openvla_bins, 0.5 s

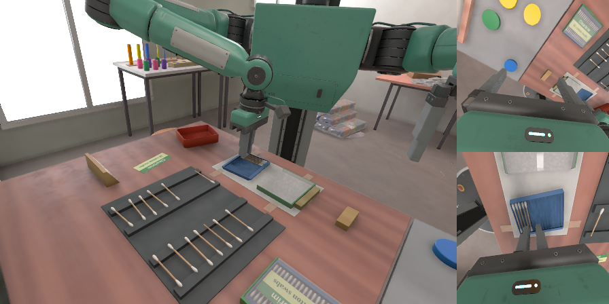R 46 -5 662, -10 86 51, -60 35 -71, 13. L 302 11 300, -6 87 49, -94 -22 28, 110. Camera 351, 6 -87 -49

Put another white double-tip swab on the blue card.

114 156 52 123 143 132 31 128 128 128 128 128 128 255
